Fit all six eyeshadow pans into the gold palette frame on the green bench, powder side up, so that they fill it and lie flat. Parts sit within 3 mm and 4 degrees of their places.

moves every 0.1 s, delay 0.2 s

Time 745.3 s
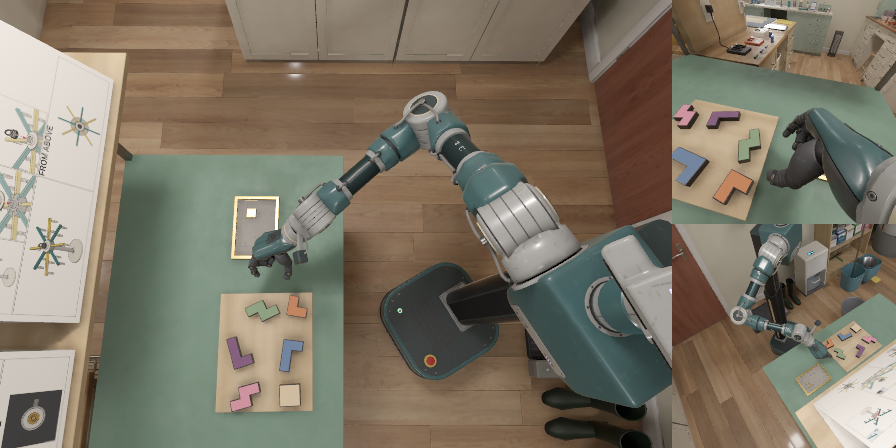C576 R459769285496585448400500508036t515511625i515580626m506544575r490540566l479539560e550718362

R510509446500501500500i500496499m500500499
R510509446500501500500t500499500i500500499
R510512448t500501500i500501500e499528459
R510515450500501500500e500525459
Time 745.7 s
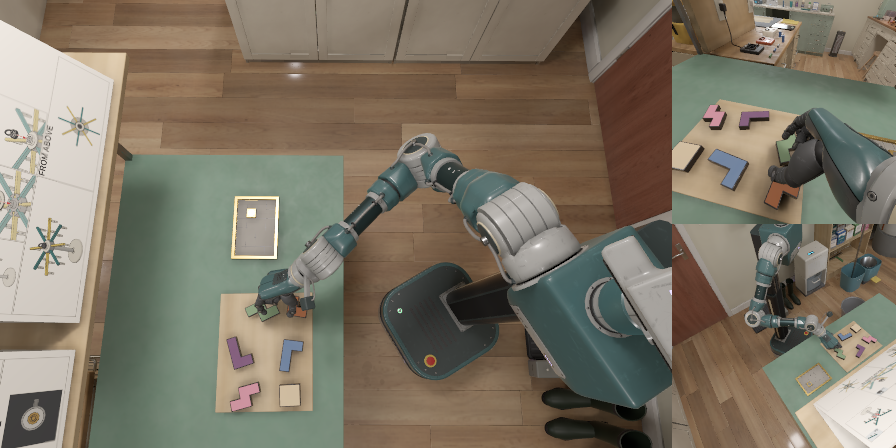C576 R462773263495585448400500510030t515515625i515576625m506544574r490540566l479539560e549735346

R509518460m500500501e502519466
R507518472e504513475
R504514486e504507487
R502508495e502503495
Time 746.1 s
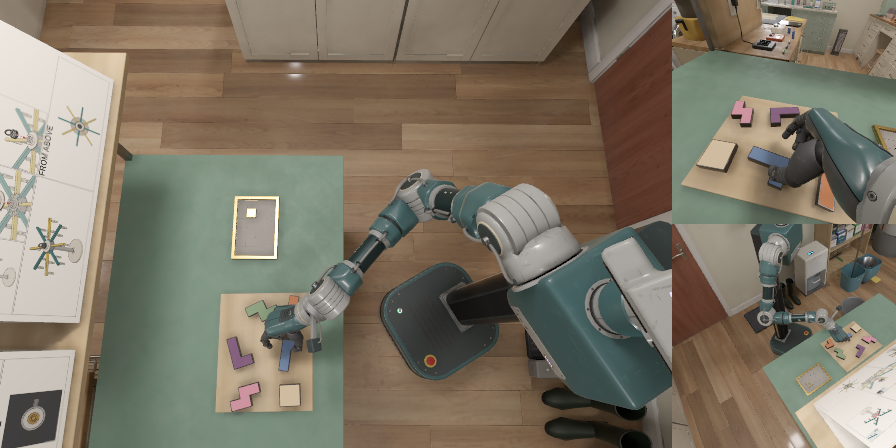C576 R465780244495585448401501511031t515515625i515578625m506544574r490540566l479539560e549745329

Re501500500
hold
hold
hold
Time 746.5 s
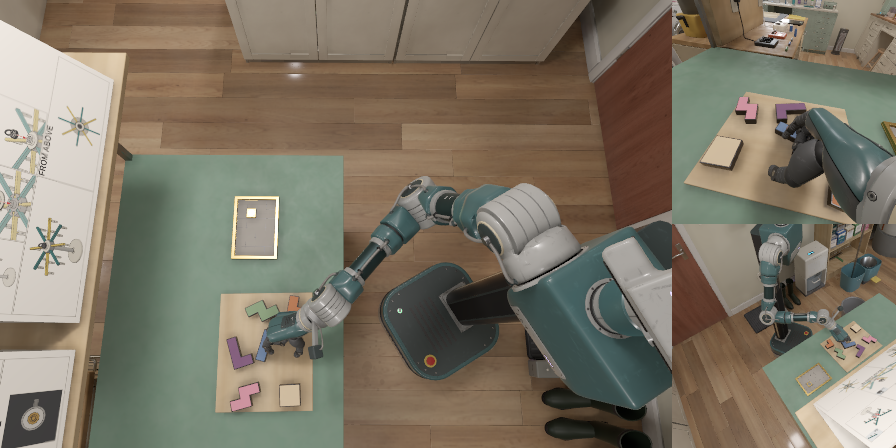C576 R466783242495585448401500511031t515515625i515578625m506544575r490540566l479539560e550747325

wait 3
R502499499
hold
hold
R502499500
hold
hold
R501498500
R501496500
R499495500500501501500
R495494502500503501500
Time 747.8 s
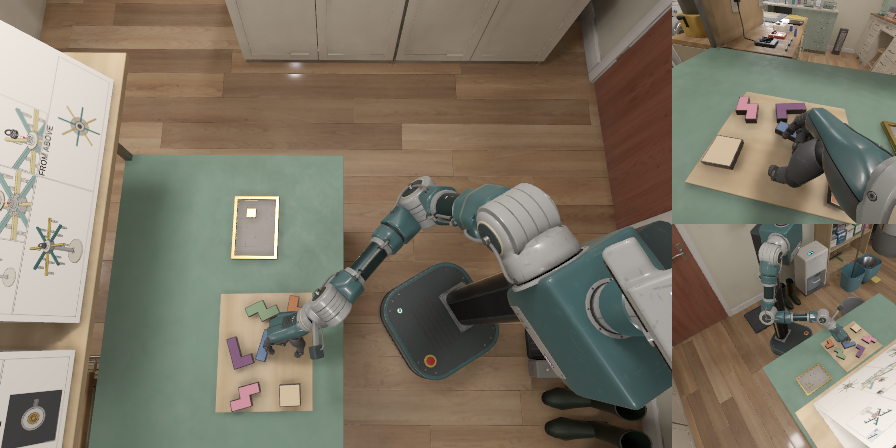C576 R466783242495585448401500511031t515515625i515578625m506544575r490540566l479539560e550747325

R485496505499507500500
R475499510499510500500
R473502511500510500500
R478504509500509501500
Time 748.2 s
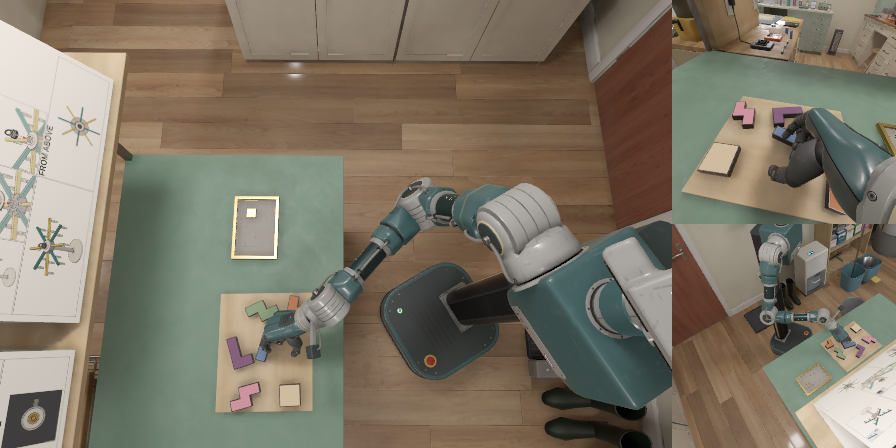C576 R463781243492585448401500516031t515515625i515578625m506544575r490540566l479539560e549748324

R488504505
R496502502500502501500
R501501500
hold
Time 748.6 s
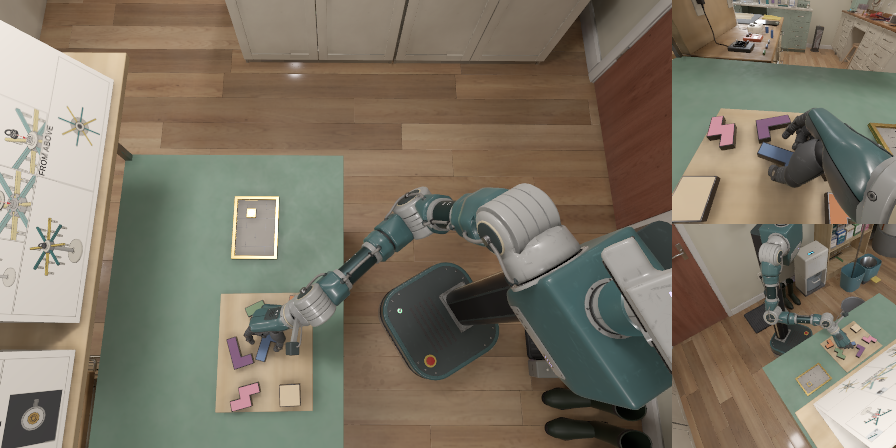C576 R453783247485585449404500527031t515516625i515578625m506544575r490540566l479539560e547749319

hold
hold
R501499500
hold
hold
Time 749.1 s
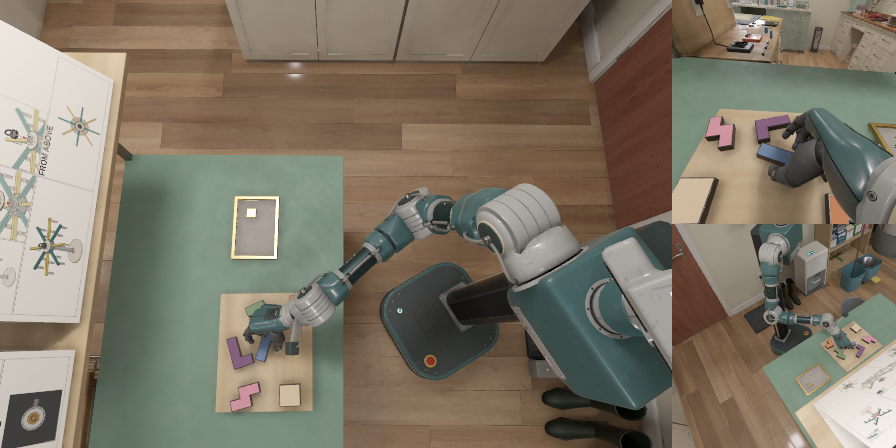C576 R453783247485585449404500528031t515516625i515578625m506544575r490540566l479539560e548749319

hold
R501501499500501500500
R501504500500501499500e497499502
R501508500
R501510500t500503500i500497500
R501509500t500505500i500495500
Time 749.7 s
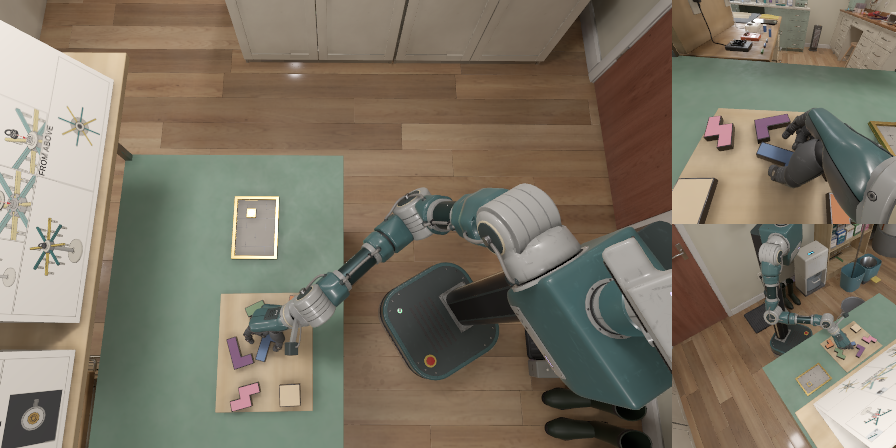C576 R453784247485585449404500529031t515516625i515578625m506544575r490540566l479539560e547749319

R501505500t500505500i500495500
R502502500t500505500i500495500
Rt500505500i500495500
Rt500505500i500495500
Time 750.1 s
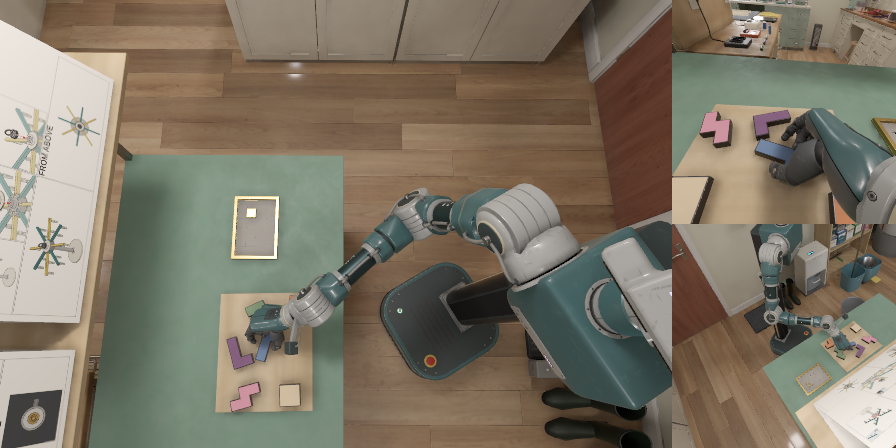C576 R453787247485585449404500529024t515520625i515574625m506544575r490540566l479539560e547749319

R501499499t500505500i500495500
Rt500505500i500495500
Rt500506500i500495500
Rt500506500i500495500
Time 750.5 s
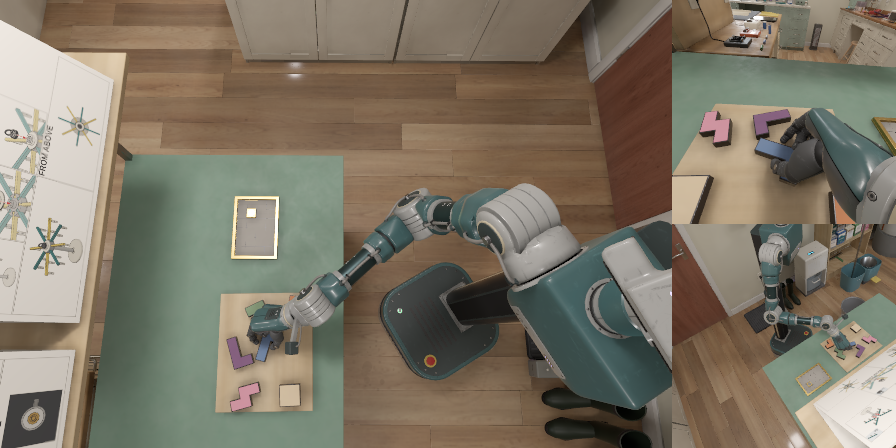C576 R453788247485585449404500529015t516526625i515568626m506544575r490540566l479539560e548749319

Rt500502499i500498499
Rt500505498i501494498m500500498r500500499l500500499
Rt500509497i501491497m500500497r500500497l500500497
Rm500500497
Rm500500497r500500497l501500497
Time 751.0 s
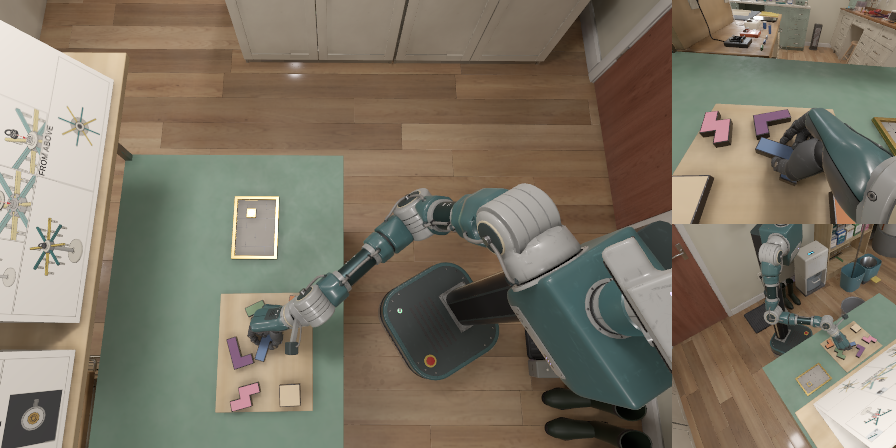C576 R453788247485585449404501529011t516528625i516566625m506544574r490540566l479539559e548749319

R501496500m500500497r500500497l501501498
R501493500t501508498m500500497l501501498
R501487500m500500497r500500497l500500498
R501482499
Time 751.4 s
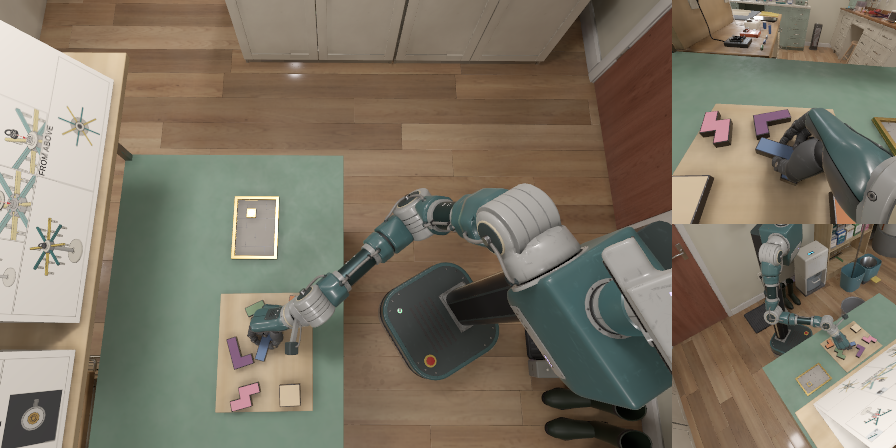C576 R453787247485585449404501529010t515529624i515565625m506544570r490540562l479540556e548749319

R501482499m500500497r500501497l500500498
R501485500
Rm500500497r500501498l500501498
R501496500
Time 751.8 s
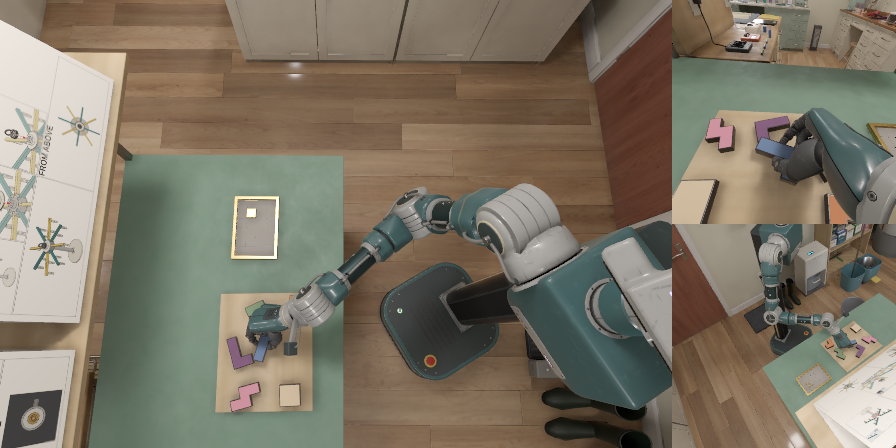C576 R453781247485585449404500529010t515529624i515565625m506544567r490540559l479540553e547748319

R502499499m500501498r500501499
hold
hold
Rm500500499r499501499l500501499
R501499502
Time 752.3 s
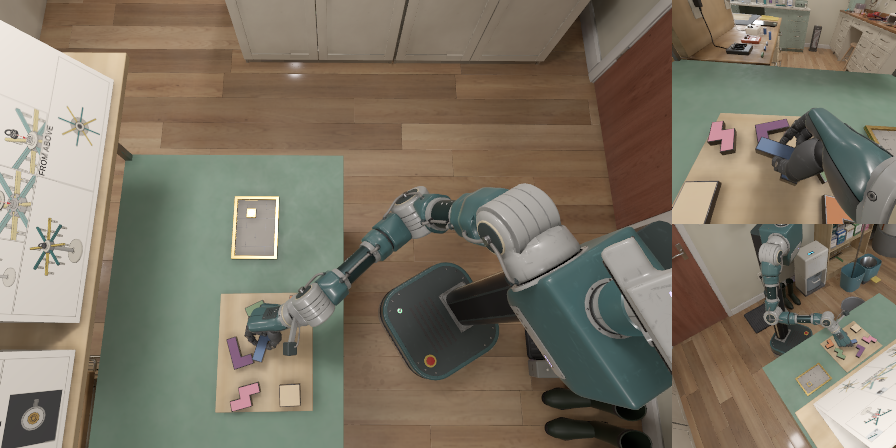C576 R453779247485585449404500529011t515529624i515565625m506545563r490542557l478541551e546748320

R500498505
R497497515500499500500
R495496529500497500500
R492497541500496500500e495481539
R490498548500496500500e494476543
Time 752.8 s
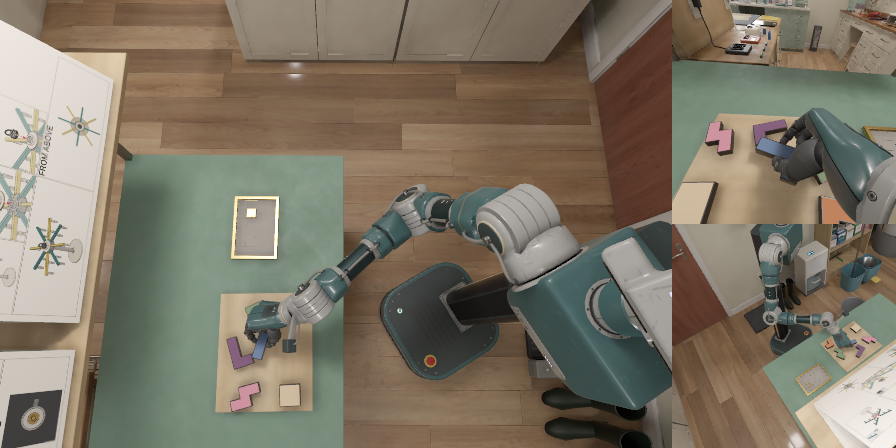C576 R452779250486585449404501528011t515529624i515565625m506545562r490542556l478542551e546747322

R489499551500495500500
R490499551501495500500
R490499550501496500500
R490499550501496500500
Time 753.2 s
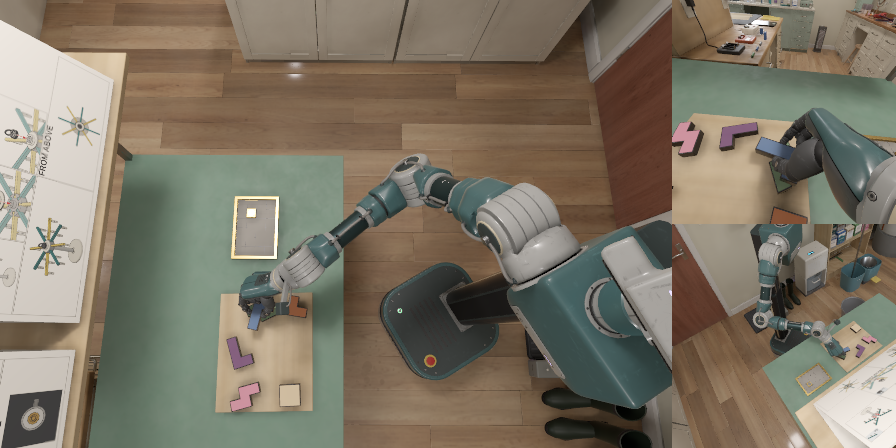C576 R448778268489585448402501522011t515529624i515565625m506545562r490542556l478542551e544738338

R490499551500495500500
R490499551500495500500
R491499551500496500500e486453529
R491499551501496500500e484452524
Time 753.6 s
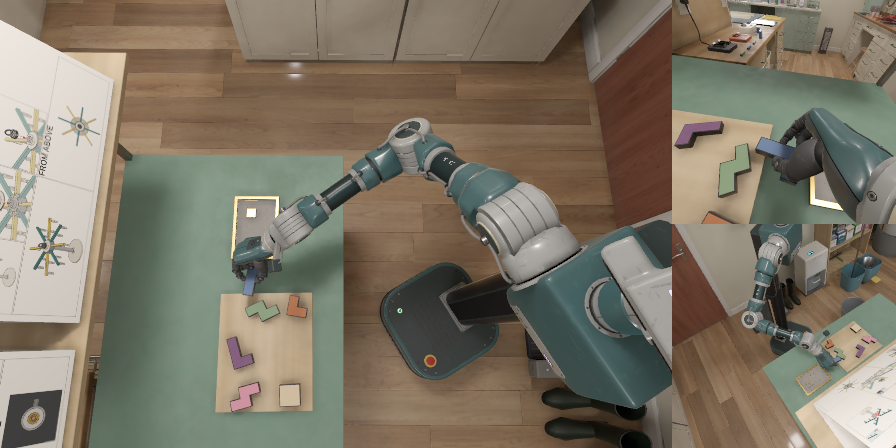C576 R444778289493585448401501515011t515529624i515565625m506545562r490542556l478542551e542725353

R490498551501496500500e485459517
R490498549501496500500e493480508
R490500547501496500500
R492504545500495500500
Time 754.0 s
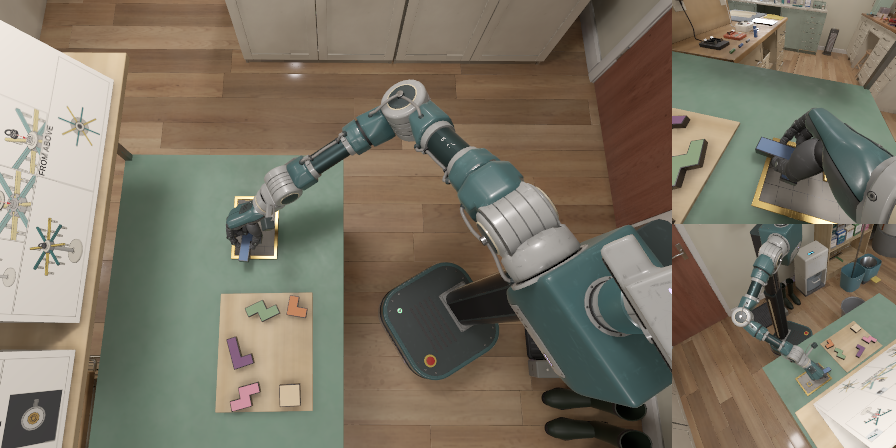C576 R439778310496586449400501509011t515529624i515565625m506545562r490542556l478542551e537707363

R494507539500496501500
R496511527500497501500
R498511515
R500508505500499500500
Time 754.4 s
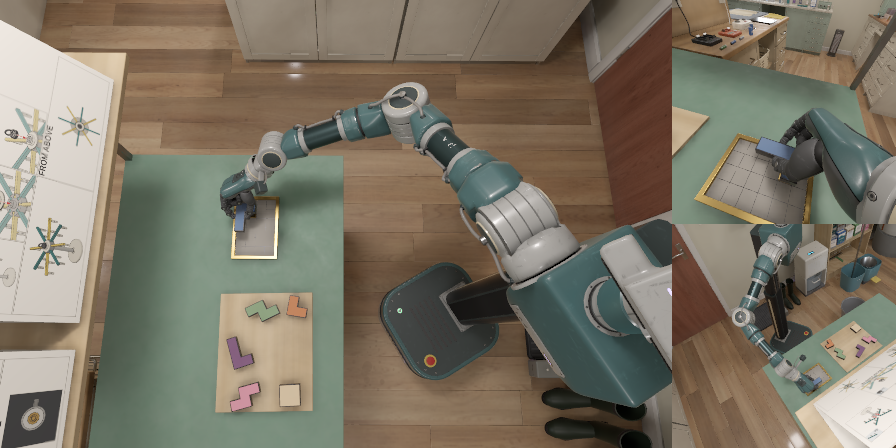C576 R435780330499586449400500503011t515529624i515565625m506545562r490542556l478542551e537711361

hold
R502500499
hold
R502499500
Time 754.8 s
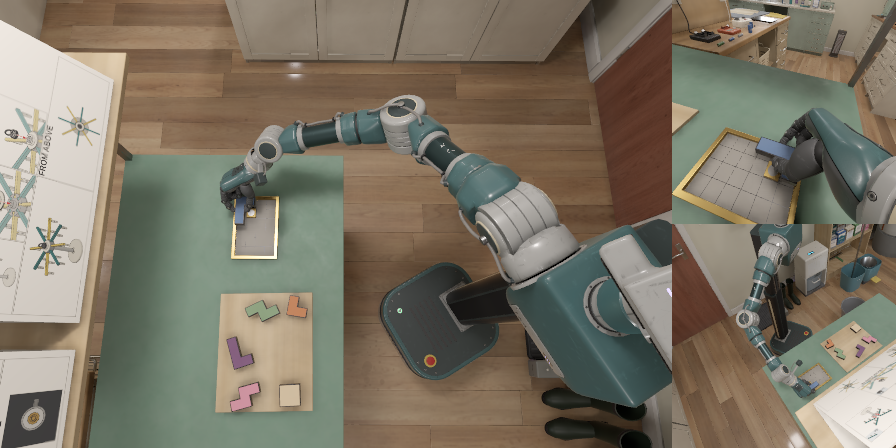C576 R434784334500586449400500501011t515529624i515565625m506545562r490542556l478542551e536715358

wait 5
R502498499
hold
hold
hold
R502501499501500500500
R502503498502499500500
R501505498
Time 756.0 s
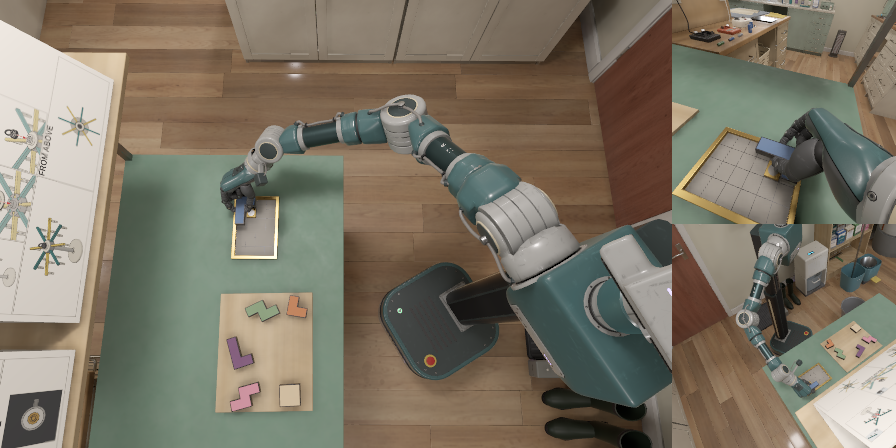C576 R434784334499586449400500501011t515529624i515565625m506545562r490542556l478542551e537715358

R501506498
R502504499
R502502500
hold
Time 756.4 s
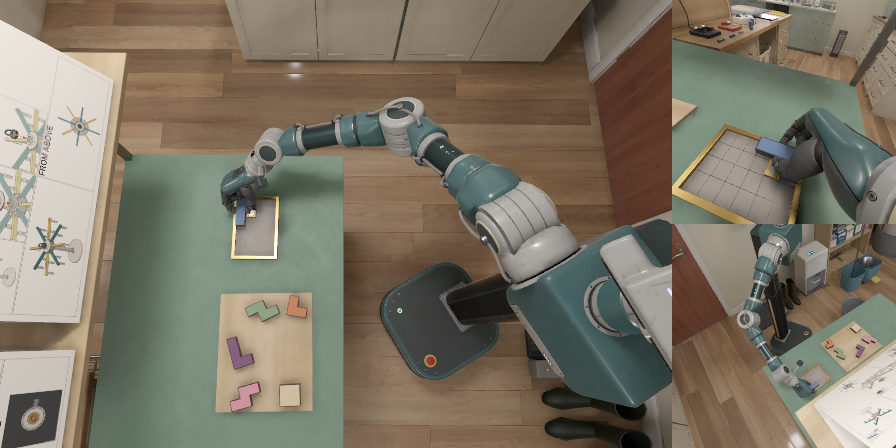C576 R434786333500587450400500500011t515529624i515565625m506545562r490542556l478542551e536716357

hold
hold
Rt500504499i500496499
R502500499t500501500i500500501
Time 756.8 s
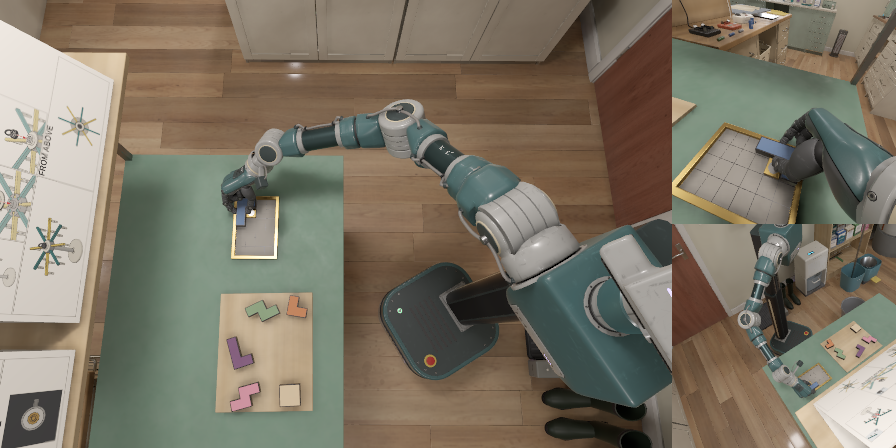C576 R434787334500587450400500500011t515529624i515565625m506545562r490542556l478542551e536717357

Rt500499500i500501500
Rt500498500i500501500
Rt500497500i500502499
Rt500497500
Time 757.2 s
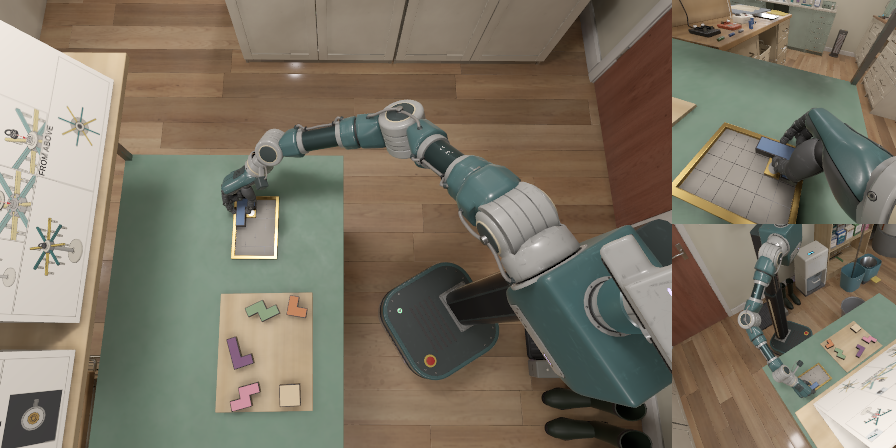C576 R434787334500587450400500501012t515529624i515567626m506545562r490542556l478542551e536717357

Rt500497500
Ri501500500
Rt499497500i500499500
hold
hold
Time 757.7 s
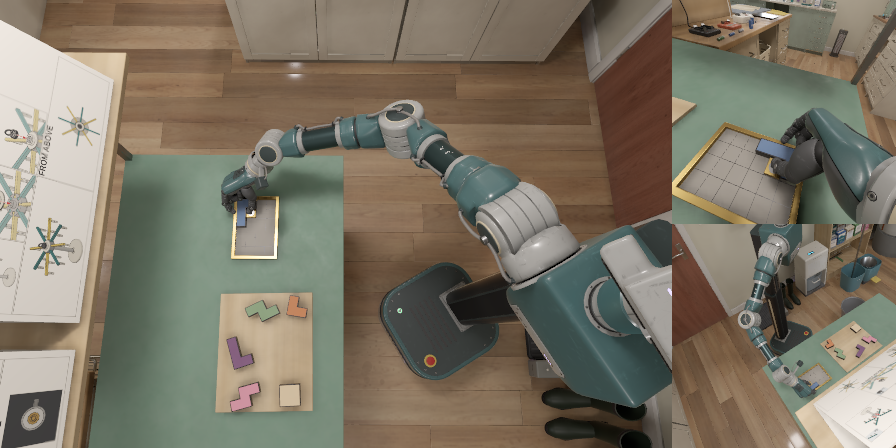C576 R434787333500587450400500501016t516526624i515568625m506545562r490542556l478542551e536717356

R501496500
R501491500t499494500i500503500m500500501r500500501l500500501
R501481500t499490500i500510500m500499505r500500503l500498504
R502475499t500486500i500515500m500499506r500499504l500499503
R504474492t500487500i500515500m500500506r500498507l501499504e501479513
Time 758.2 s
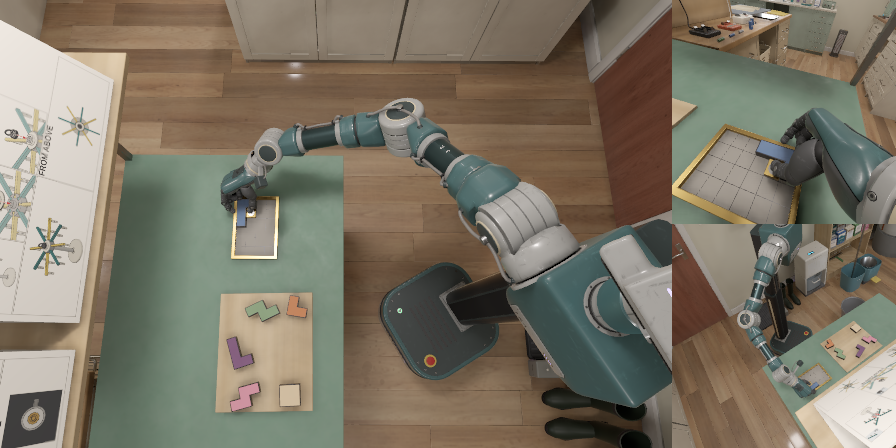C576 R434785333500587450400500500021t515522624i515569625m506545563r490542556l478542551e536716357

R508480482m500500506r500500504
R511488468m500500505r500500504l501498504
R515496456
R517499449m500500502r500499503l501499503
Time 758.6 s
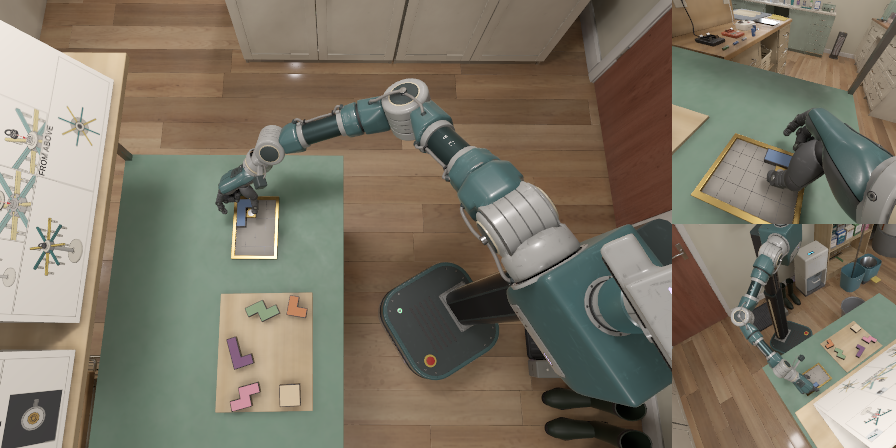C576 R436776329500587450400500501042t515508624i515586625m506544571r490541563l478540556e537708363

R517499447499500500500
R517499445499499500500
R518499444
R519499444499500500500
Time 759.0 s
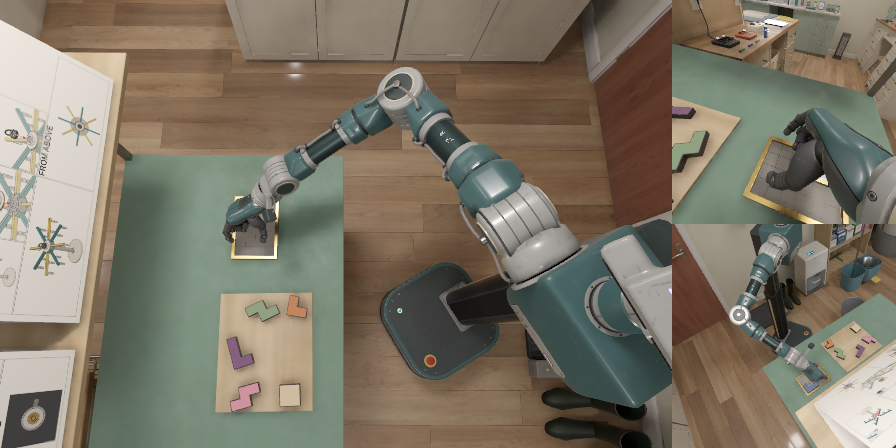C576 R442776308500587450400500500043t515507624i515586625m506544574r490540566l479539559e535701365

R518498446499500500500
R518499446499499500500
R517500446
R518500446
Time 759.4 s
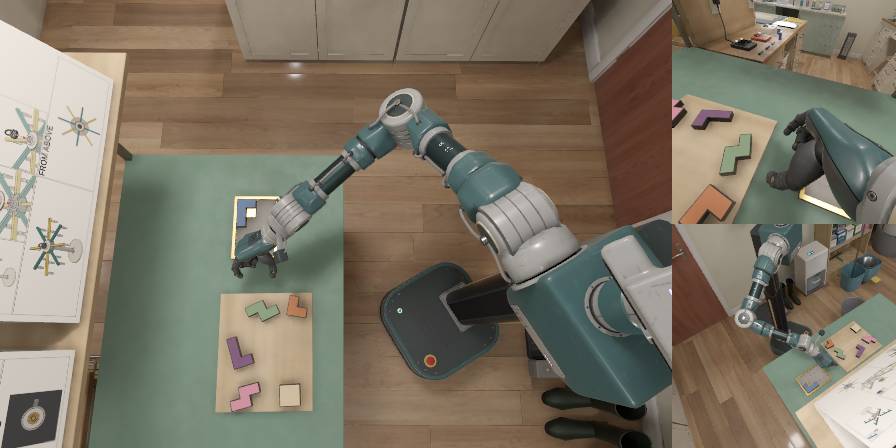C576 R449776286501586449400500499043t515507624i515586625m506544574r490540566l479539559e537712360

R518499446
R518499446499499501500
R517500446
R517500446499499500500
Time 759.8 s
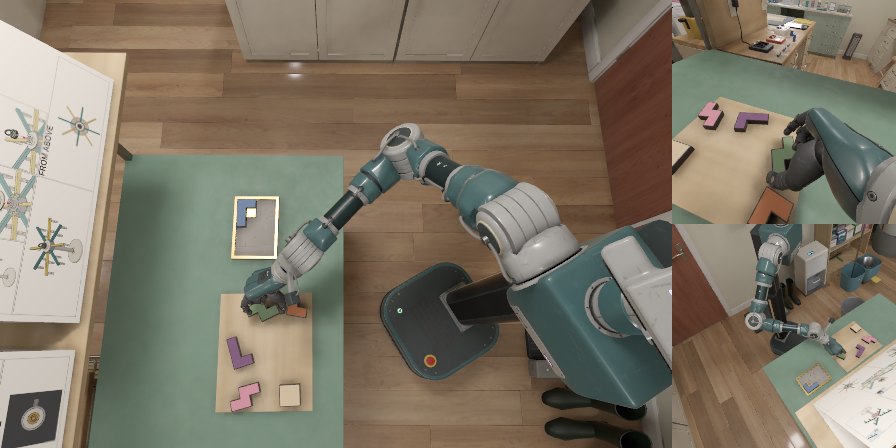C576 R455776264501586449400500499043t515507624i515586625m506544574r490540566l479539559e539728348

R518499446
R518499447500499500500
R518500447
R517504448
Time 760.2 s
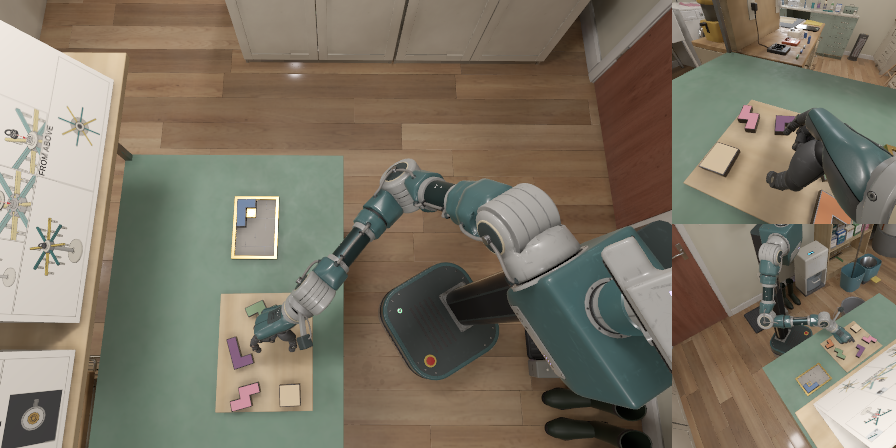C576 R462776241501585448400500498043t515507624i515586625m506544574r490540566l479539559e539740333

R516508452499499501500e502514463
R513512464e502509473
R509513477
R504510489
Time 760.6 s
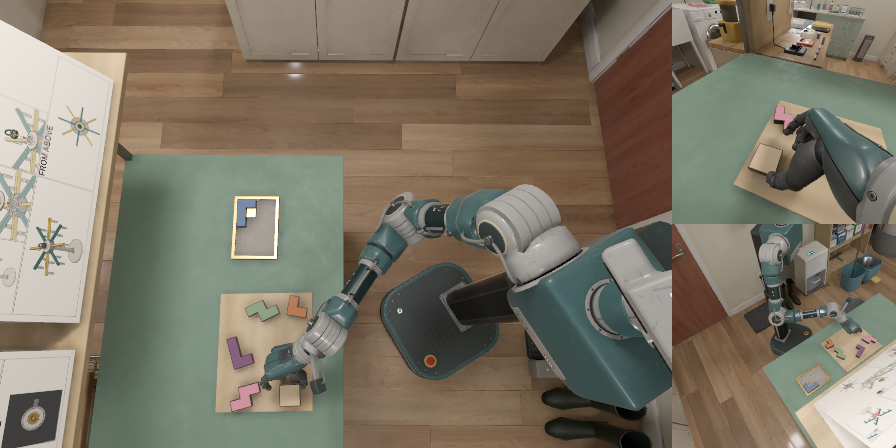C576 R468779221502585447400500496043t515507624i515586625m506544574r490540566l479539559e540747316

R502506496
R501502500
hold
hold
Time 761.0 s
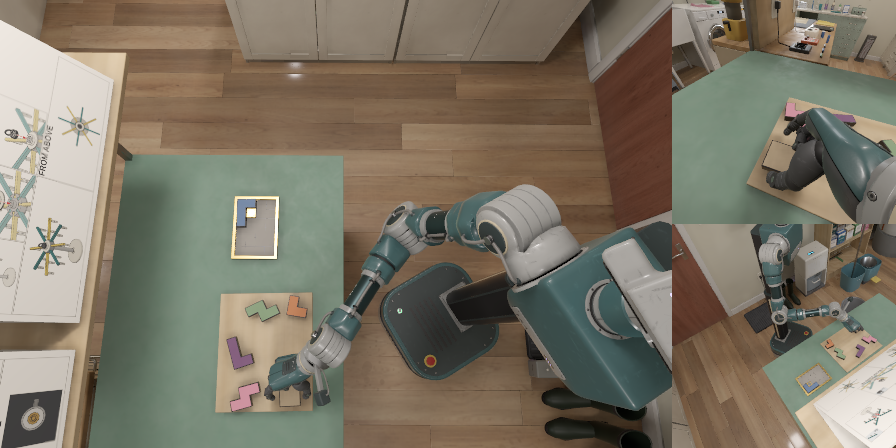C576 R469783217501585447400500496043t515507624i515586625m506544574r490540566l479539559e541749311

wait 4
R501500500
hold
hold
hold
R501501500500500499500
R501504500
R500508500
R501512500t500503500i500496500
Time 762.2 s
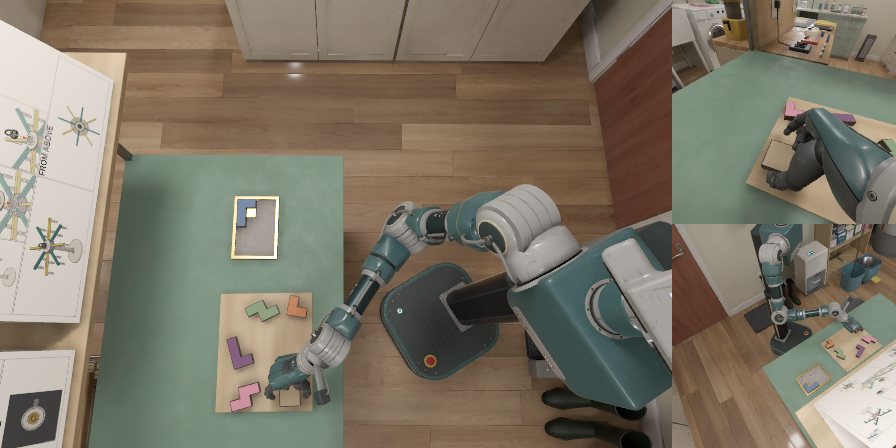C576 R469783217502585447400500496043t515507624i515586625m506544574r490540566l479539559e541749311

R502510500t500506500i500494500
R502506500i500494500
R501502500t500505500i500494500
Rt500504500i500495500
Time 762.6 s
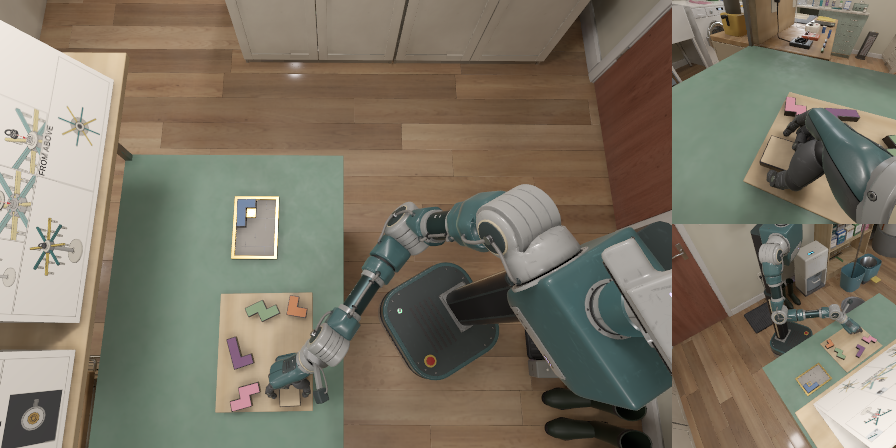C576 R469787217502585447400501496039t515509624i515583625m506544574r490540566l479539559e542749310

Rt500504500i500495500
Rt500499500i500499500
Rt501504500i501496500m500500499r500500499l500500499
Rt501508499i501492499m500500497r500500497l500500497
Rl501500497
Rt500509499i500491499m500500497r500500497
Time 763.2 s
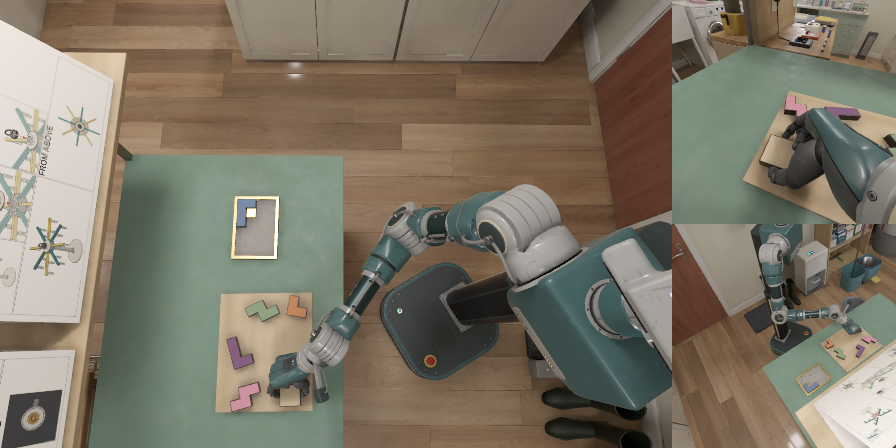C576 R469788217502585447400501497033t515513624i515577625m506544574r490540566l479539559e542750310

R501497499m500500497r500500497l501501497
R501493499i501491499m500500497
R501486500m500500497r500500497l500500498
R501482500m500500497r500501497l500500498
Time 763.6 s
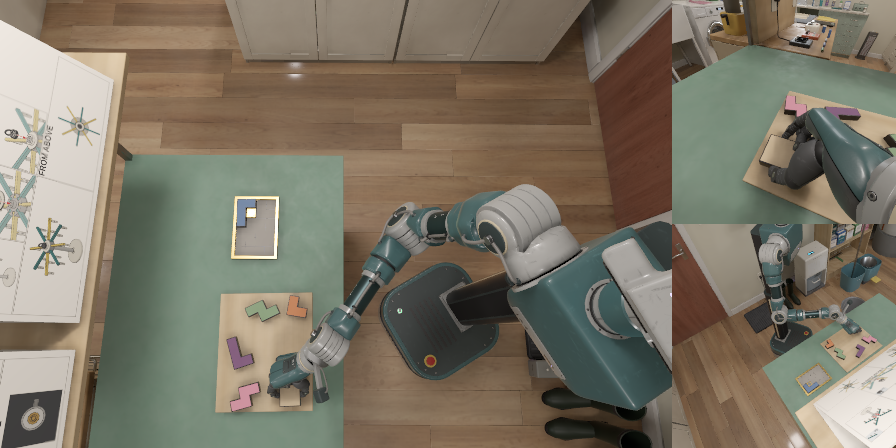C576 R469788217502585447400501497031t515514624i515576625m506544570r490540562l479539556e542750310

R501483500
R502486499m500500497r500501497l500501498
R502491499
hold
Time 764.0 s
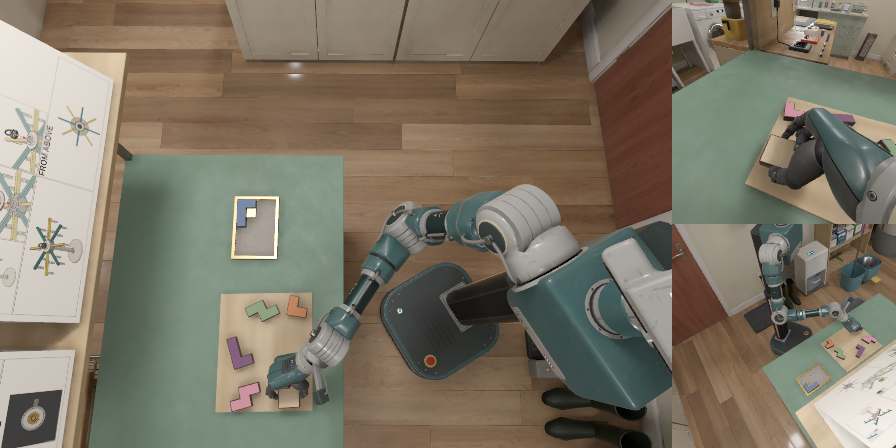C576 R469782217502585447400500497031t515514624i515576625m506544566r490541559l479540553e541749311

Rm500501498r500501499l500501499
hold
R501500501
R501499503501501500500r499501499l500501500
R500497508501503500500
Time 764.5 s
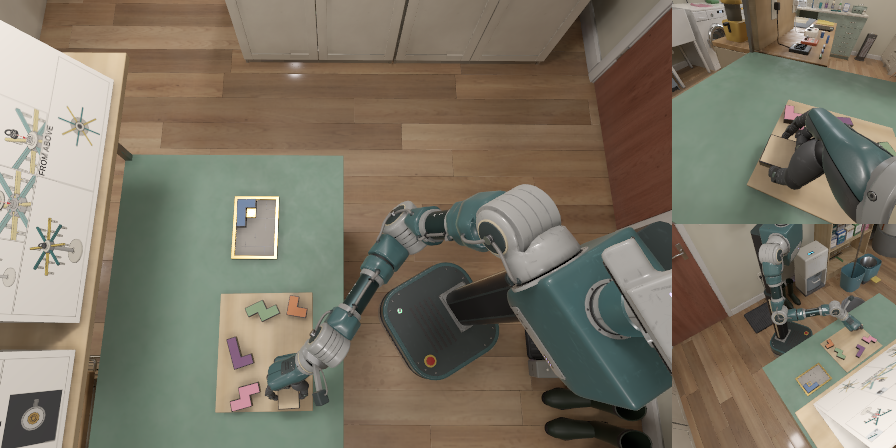C576 R469779217502585447400500497031t515514624i515576625m506545563r490542556l478541551e541749311

R499496520500508500500
R497497532500513500500
R497498541500516500500e519501517
R496498544500518501500e520501517
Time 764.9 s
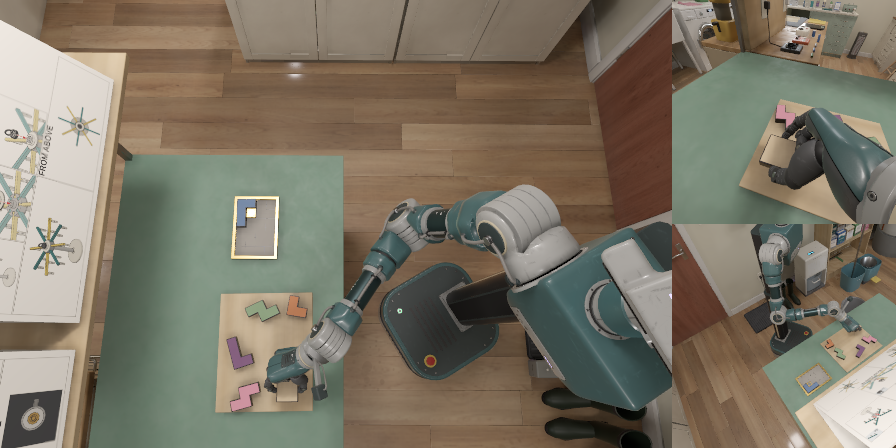C576 R468779223498585448400501504031t515514624i515576625m506545563r489543556l478542551e543749313

R495499546500519501500
R495500546500519500500
R495500545500518500500
R495500545500518500500
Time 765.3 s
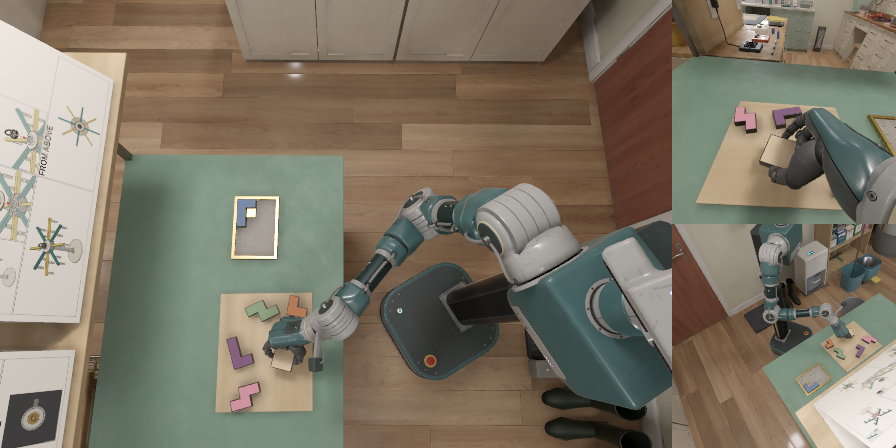C576 R465778242485585449404500529031t515514624i515576625m506545563r489543556l478542551e551750319

R495500545500519500500e516500507
R495500545501519500500
R495499545501519500500
R495499545500519500500
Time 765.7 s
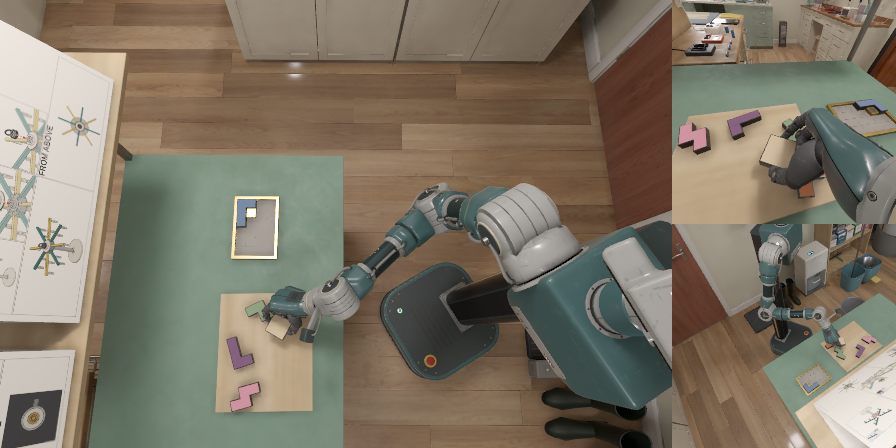C576 R462778261472585455415501553031t515514624i515576625m506545563r489543556l478542551e559750323

R496499546500519500500e510500503
R495500545501518500500e507500503
R495500545501518501500e505500501
R495500544500519501500e504501498
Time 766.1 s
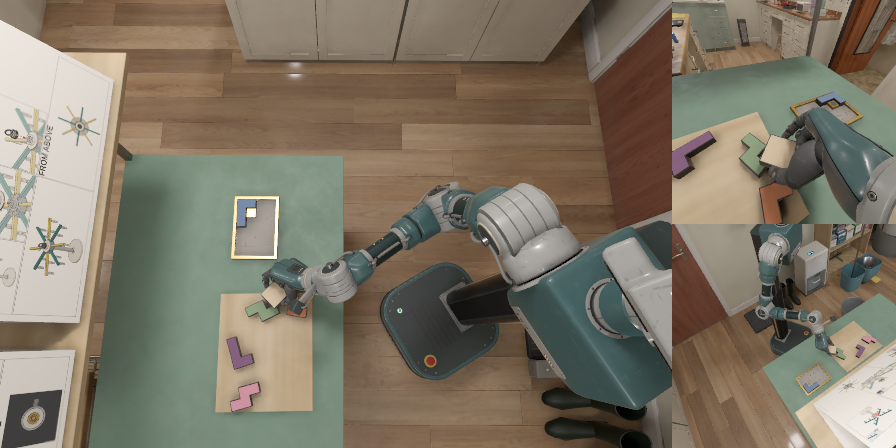C576 R460778280462585464433501574031t515514624i515576625m506545563r489543556l478542551e565750323

R495499545500519500500e501501498
R494499545501519500500e498500497
R494499545501519500500t502509500e496500497
R494499544500519500500e494501497
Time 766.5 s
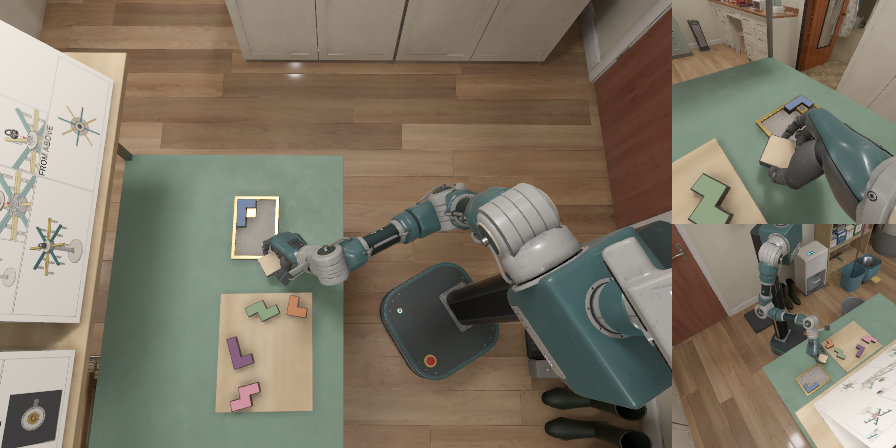C576 R457778300453585475454501589031t515514624i515576625m506545563r489543556l478542551e567751323

R494499544500518500500e492501497
R494499545501518500500e489500498
R495501543501518500500e488499498
R495503540501517500500e487499498
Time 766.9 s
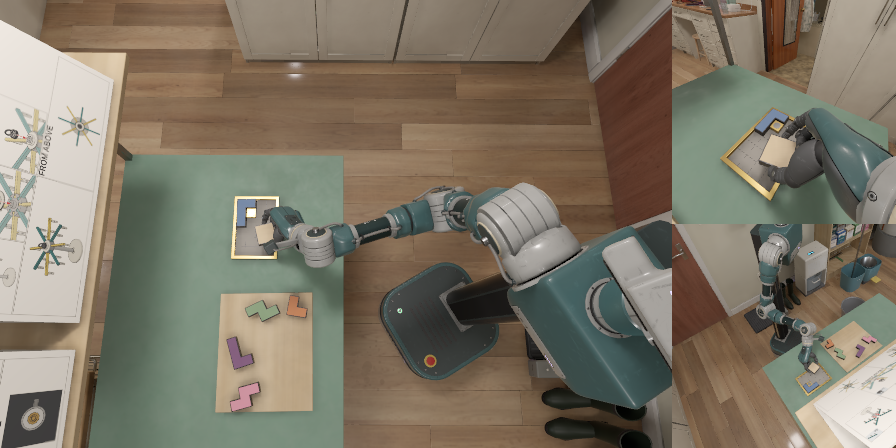C576 R454778319448585488479501598031t516515625i515576625m506545563r489543556l478542551e564751322

R496506530500513500500e489500498
R498508519500509501500
R500507509t500509499
R501504503
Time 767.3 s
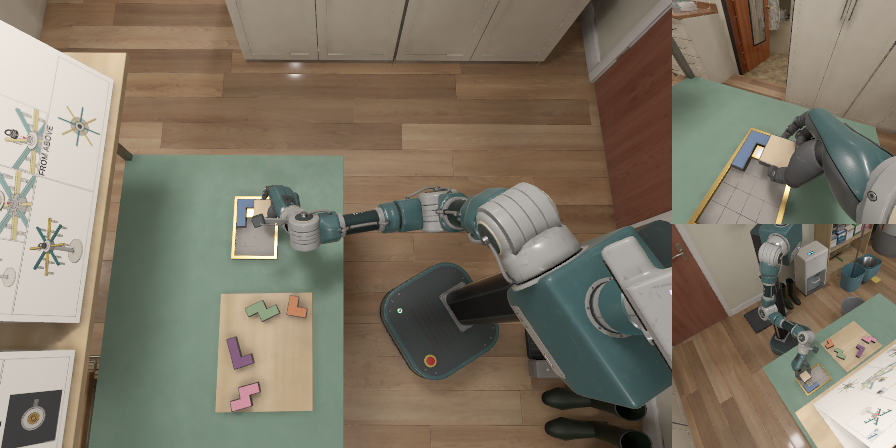C576 R452780334447585499500501600031t516515625i515576625m506545563r489543556l478542551e560751321

hold
hold
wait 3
R502502500500499500500
R502505501500498500500
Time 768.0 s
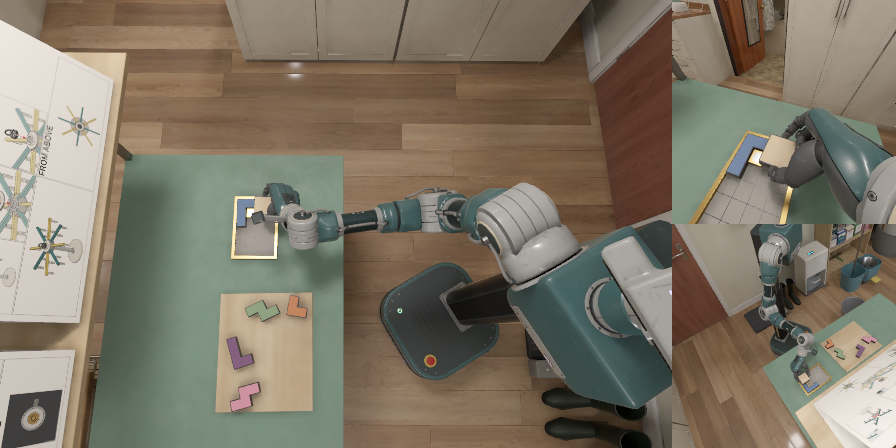C576 R451782336446584501502500600031t516515625i515576625m506545563r489543556l478542551e559751321

R503507501
R502506501
R502506500
R501505500
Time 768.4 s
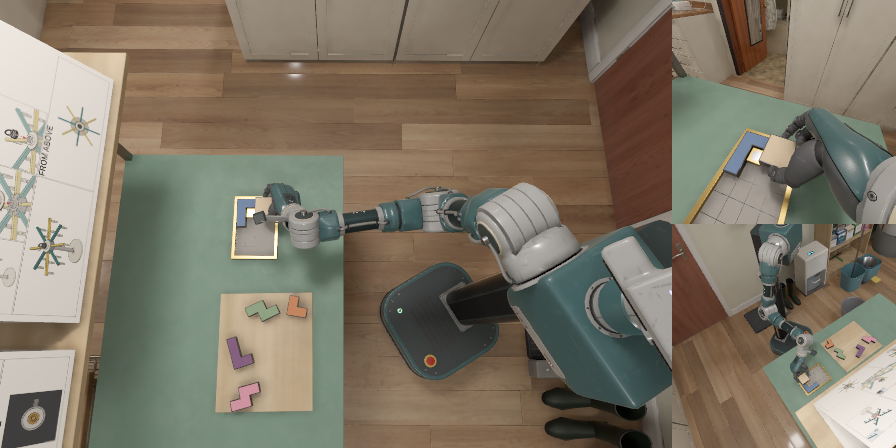C576 R452784337447584500501500600031t516515625i515576625m506545563r489543556l478542551e560751321

R501504499
R501503499t499509499
R502502499
hold
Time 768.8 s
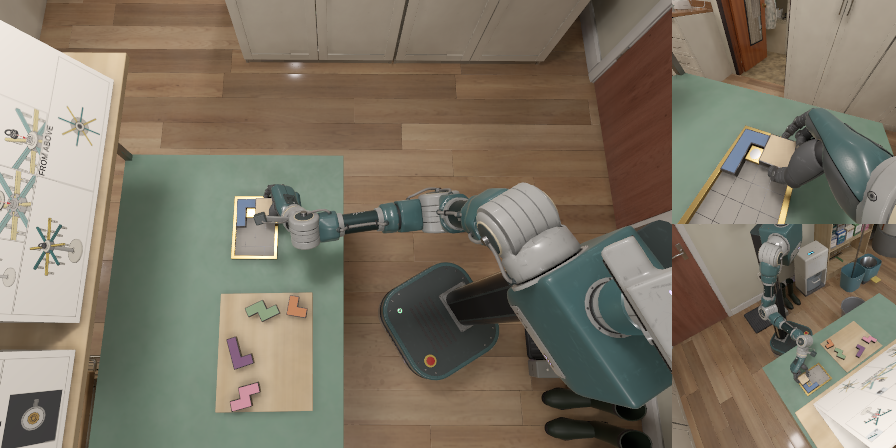C576 R452787337447585500501500600031t515515625i515576625m506545563r489543556l478542551e560751321

hold
R501499500
hold
hold
